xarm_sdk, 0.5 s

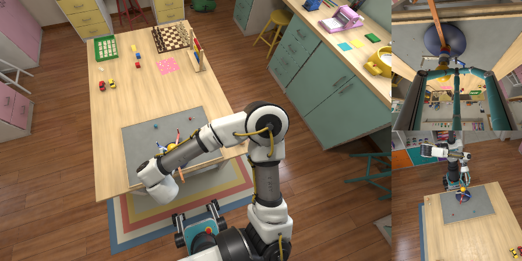R 522 58 164, 63 -2 -77, 43 84 33, 11, tips 0 -11 199, 10 6 199, -11 6 200. Base. Camera 262 -22 927, 40 -13 -91, -31 -95 0
arm.set_servo_cartesian([521.6, 57.7, 163.6, 156.9, 32.6, 140.0])
arm.set_gripper_position(54)
arm.move_thumb(0.0, -11.4, 199.1)
arm.move_index(10.4, 6.1, 199.1)
arm.move_middle(-10.7, 6.4, 199.5)
base.move(0.0, 0.0, 0.0)

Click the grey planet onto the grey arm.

arm.set_servo_cartesian([520.4, 57.8, 155.5, 157.8, 33.1, 141.4])
arm.set_gripper_position(0)
arm.move_thumb(0.0, -3.7, 196.5)
arm.move_index(0.3, 0.6, 195.1)
arm.move_middle(0.5, -1.4, 195.4)
base.move(0.0, 0.1, 0.0)
